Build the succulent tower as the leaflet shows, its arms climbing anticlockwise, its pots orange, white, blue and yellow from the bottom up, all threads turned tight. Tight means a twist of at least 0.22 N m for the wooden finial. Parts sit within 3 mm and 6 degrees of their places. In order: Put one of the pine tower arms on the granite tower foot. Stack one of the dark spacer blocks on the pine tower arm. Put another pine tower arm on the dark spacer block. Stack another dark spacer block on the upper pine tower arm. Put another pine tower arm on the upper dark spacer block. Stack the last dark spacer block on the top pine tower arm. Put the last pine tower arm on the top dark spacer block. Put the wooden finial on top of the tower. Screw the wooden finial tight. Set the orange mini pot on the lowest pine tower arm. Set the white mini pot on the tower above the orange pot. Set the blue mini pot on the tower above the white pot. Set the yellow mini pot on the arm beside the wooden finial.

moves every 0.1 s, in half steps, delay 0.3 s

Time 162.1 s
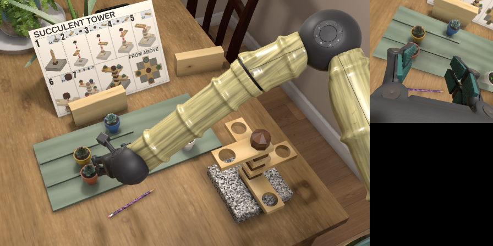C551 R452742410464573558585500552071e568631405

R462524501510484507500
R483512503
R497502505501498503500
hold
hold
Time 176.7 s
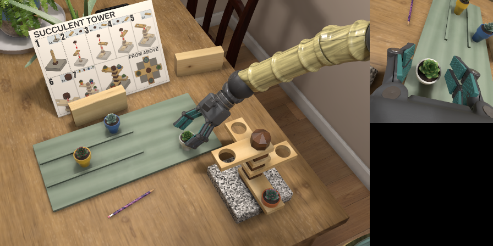C551 R508762448431564467457500590071e610635416

R498500499500500500460
R499500497500500500460
R499500497500500500490
R500500500500500500490
R500500500500500500490
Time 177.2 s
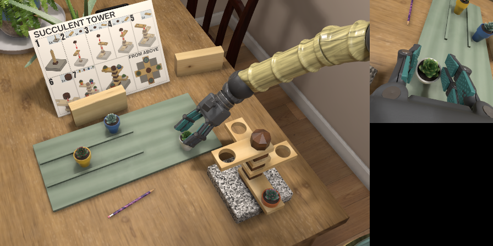C551 R508762448430564467457500590051e610635416

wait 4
R498478499
R498458499
R501444498
R501442498
R500444500
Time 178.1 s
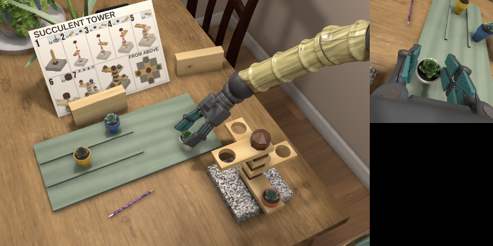C551 R508759449430564467457500590051e611632415

R500444500
R499442497
R501442498
R503440499
R506436501
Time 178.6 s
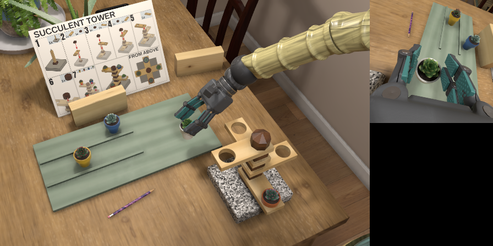C551 R508744448430564467457500590051e612621409

R516430503
R526426506
R542424509
R555424511
R567426513
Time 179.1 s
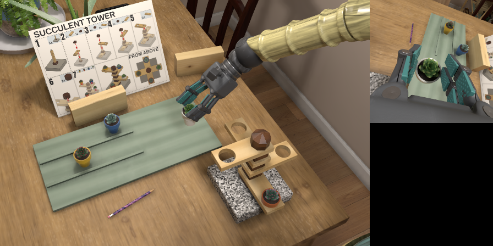C551 R511726449430564467457500590051e617610401

R577430511
R584438505
R591450496
R596466482
R597484470
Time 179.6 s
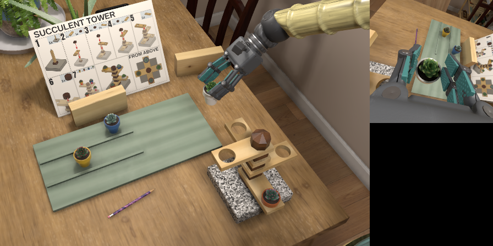C551 R528706452430564468458499591051e631599391

R592504458499500497500
R583522449
R571540441
R560556436
R550566433
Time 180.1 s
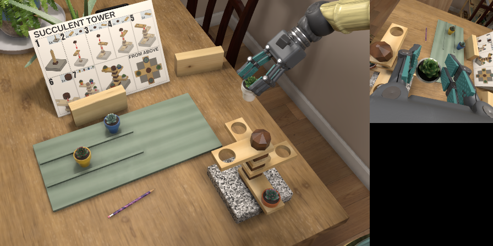C551 R554701445430564468458500591051e650594379

R543570434
R536568435500500500500
R531562442
R524548456
R516532472
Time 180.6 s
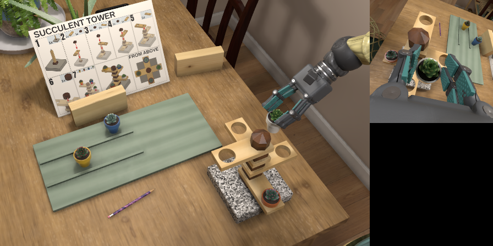C551 R569718427430564468458500591051e664598376

R505514485
hold
hold
R500500500
R501502503
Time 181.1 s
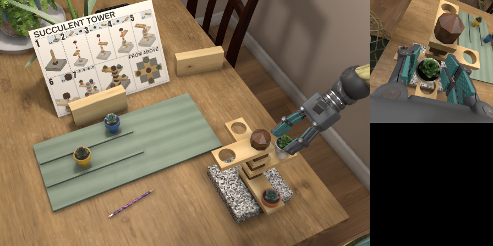C551 R573727418430564468458500591051e668600376

R509508518
R516518532
R515530529
R509538518
R503536508
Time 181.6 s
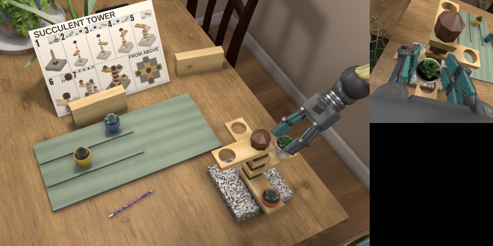C551 R575728420430564468458500591051e668602379

R500532500
R498524499
R498518499
R498514499
R498512499
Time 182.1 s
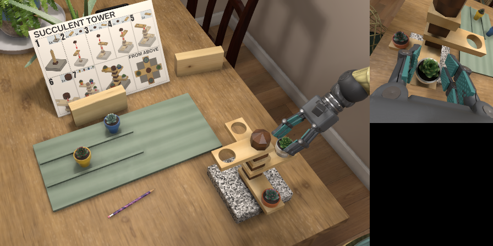C551 R577738424430564467458500591051e668609385

R498508499
hold
hold
R500500500500500500500
hold
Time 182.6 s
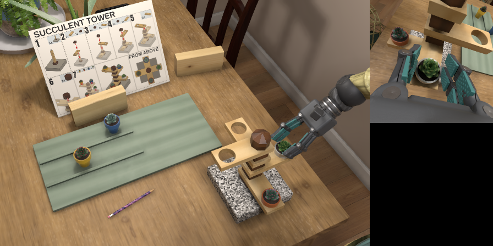C551 R576741424430564467458500591051e668610386

hold
R498500499
R498500499500500500513
hold
hold
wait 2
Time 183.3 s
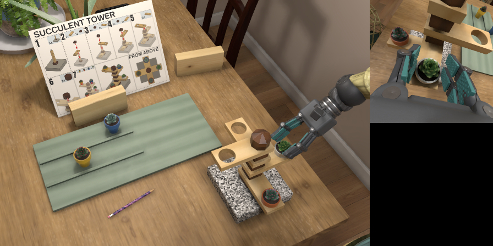C551 R576741424430564467458500591064e668610386

hold
R501480498
R499460497
R496446498
R493442501501500498500
R480440515500504500500
R464444529500508500500
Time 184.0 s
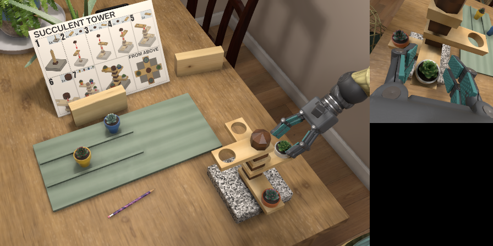C551 R576735424430563468458500591064e668605382

R443462548499510502500
R425482562499514502500
R416498568499516502500
R411504568501518503503
R409506563501520503503
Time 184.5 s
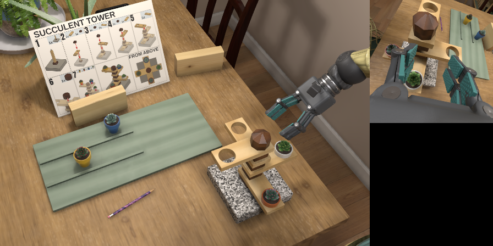C551 R566722432428563472464500593064e659600382

R407508559501520503500
R403512553501520503500
R400516549501520503500
R399518542501520503500
R398520537501520503503
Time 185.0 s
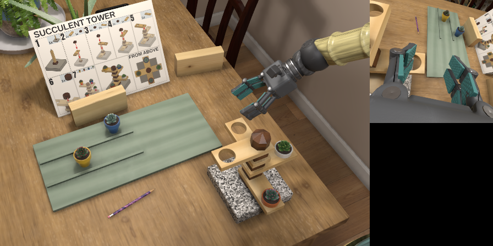C551 R542723450424563484479500598067e643605394

R397524534501520503500
R397526532501520503500
R397528528503520504500
R396528523503520504500
R396530516501520503500
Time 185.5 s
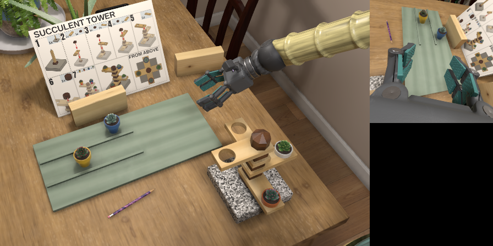C551 R514729461421562497496501600070e625614403

R395534509501518503500
R395536505501518503500
R397538501501518503500
R397538497502518501500
R400540496504518502500
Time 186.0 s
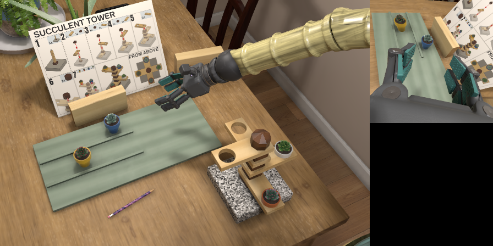C551 R485738466421560510513501599070e608627412

R403538493503516504500
R414536494501516503500
R434528494501512503500
R455518496501508503500
R480508499
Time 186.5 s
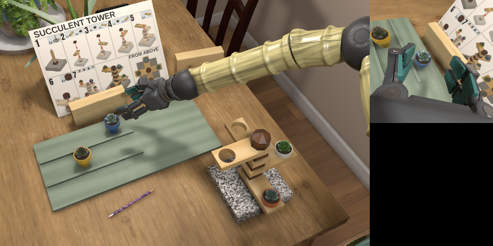C551 R458748465423560523528500596070e596649420

hold
hold
R493518501
R486536502
R488544503
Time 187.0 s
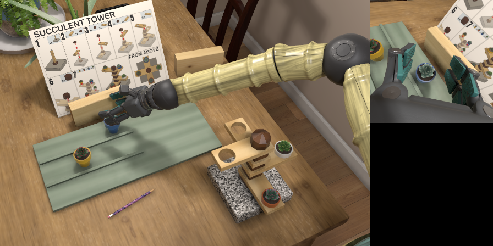C551 R450752465424559527533500594070e595657422

R496538503
R500528500
R500520500
R498512499
hold
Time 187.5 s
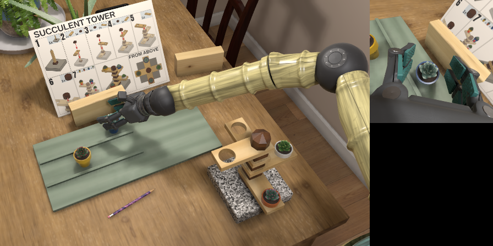C551 R448761465424559527533500594070e593667424

hold
R501498498500500500460
R501500498500500500460
R500500500500500500460
R500500500500500500490
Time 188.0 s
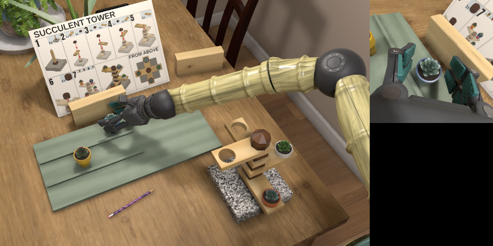C551 R448763465424559527533500594070e593669424

R500500500501500498490
R500500500501500498490
hold
hold
hold
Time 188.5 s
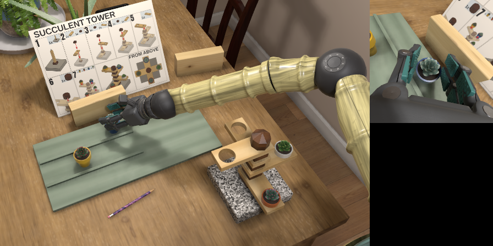C551 R448763465424559527533500594051e593668424

hold
R500480500
R501458498
R513440491500498500500
R530438484500492500500
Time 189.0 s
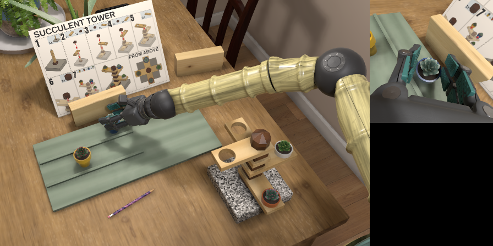C551 R448761465424559527533500594051e593667424

R558446477500486500500
R579456470500480500500
R591460464500476500500
R594460463498474499500
R593460461499474497500e536398458
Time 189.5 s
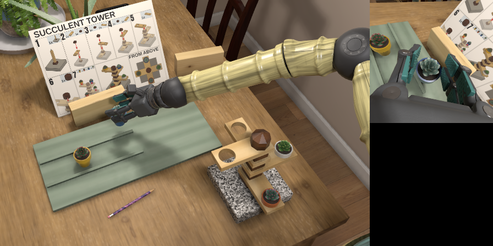C551 R459747460421558520524499597051e602648421

R593460461499474497500
R594462461499476497500
R594462463499476497500
R592462462499474497500
R592460462499474497500
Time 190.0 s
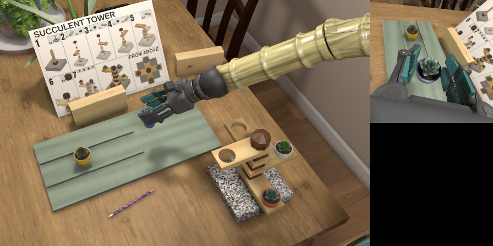C551 R485735450419558502502499600051e617625411

R594462463498474499500
R594462461498474499500
R594462463501474498500
R592460462501474498500
R587462462499476497500
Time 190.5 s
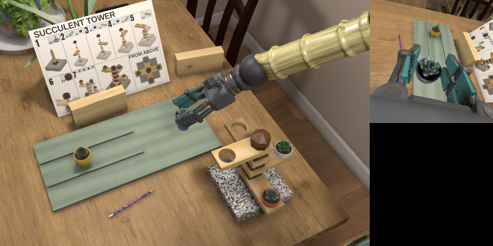C551 R510725440421558483479499598051e631610400

R580466468499478497500
R561476476498482499500
R539484484498488499500
R520492492
hold
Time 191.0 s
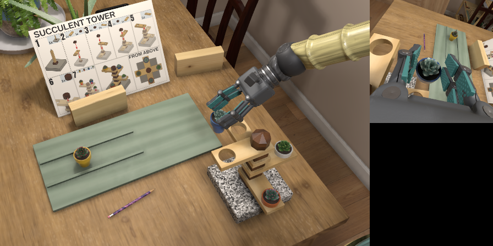C551 R532715431426559468460499592051e644601390

hold
hold
R517506511
R534512521500498500500
R541518526
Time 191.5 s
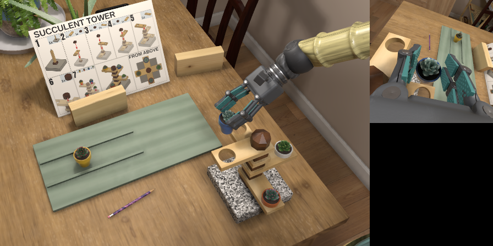C551 R535714430427559466458500591051e645601388

R539524526
R525532517
R510534507
R502532501
R498526499
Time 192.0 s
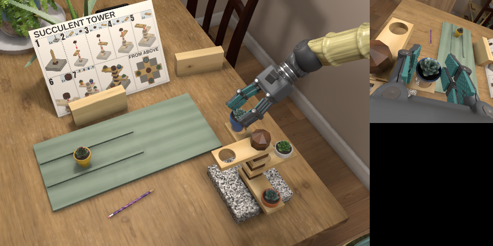C551 R544720436427559465457500590051e649605391

R498520499
R498516499
R499514497
R501512498
R500506500
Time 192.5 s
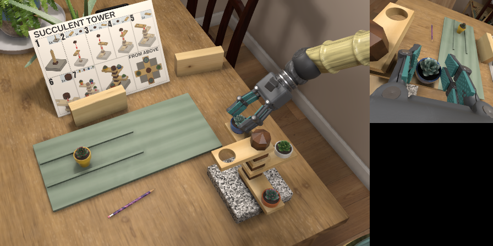C551 R544727436427559465457500590051e649609395

hold
hold
R500500500500500500500
hold
hold
hold
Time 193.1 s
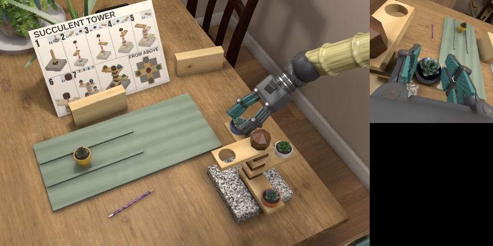C551 R544729436427559465457500590051e649610396

R498500499500500500500
hold
hold
hold
R500500500500500500513
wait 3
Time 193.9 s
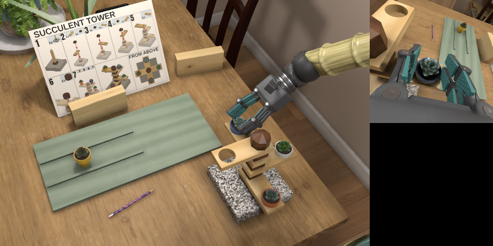C551 R544729436427558465457501590051e649611396

hold
hold
R499480497503500499500
R496462498
R486454497501502498500
R470462497499508497500
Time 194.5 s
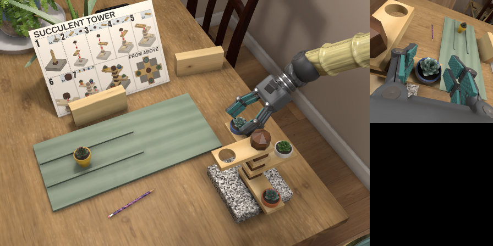C551 R544727436427558465457500590064e649609395

R446486496499514497500
R424508496501520498500
R409522496501522498500
R401528494499526497503
R399530493499528497500
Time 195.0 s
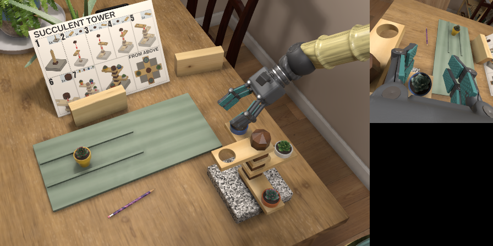C551 R533721435425560473466501594064e643604392

R399528493501528498500
R400528496501528498500
R400530496500526496500
R398530495500526496500
R396528494501528498500
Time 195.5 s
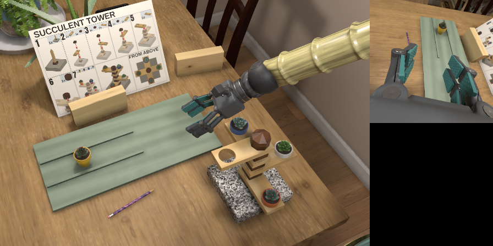C551 R506729434422562491490502599067e629609400

R401528494501528498500
R402528495501528498500
R398528495501528498500
R400528496501528498503e449596546
R400528496501526498500e431582533
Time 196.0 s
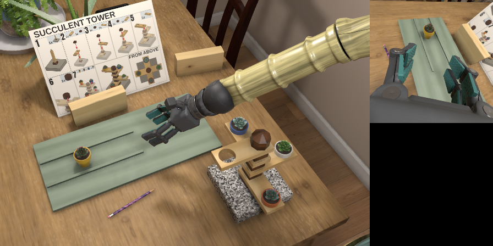C551 R478737433425566510515502599067e615624411

R398528495501526498500e413574522
R398528495501528498500e405562512
R401528494501528498500
R405528494501526498500
R414524494501524498500
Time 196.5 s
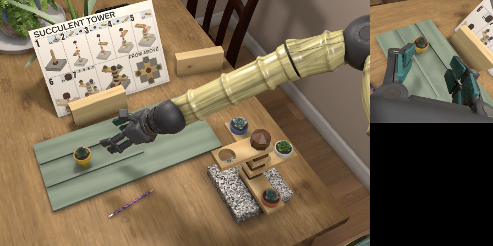C551 R451745432432568528539501592070e593643418

R434518494501518498500
R457512497500512500500
R479506501502506501500
hold
hold
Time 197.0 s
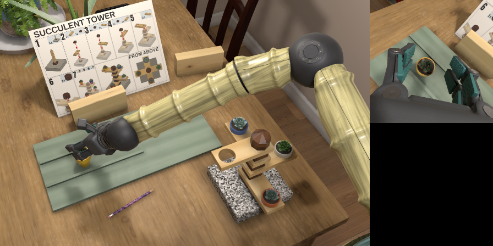C551 R431751431440570540556500583070e570651414

hold
R493518505
R487536509
R488544507
R494540504
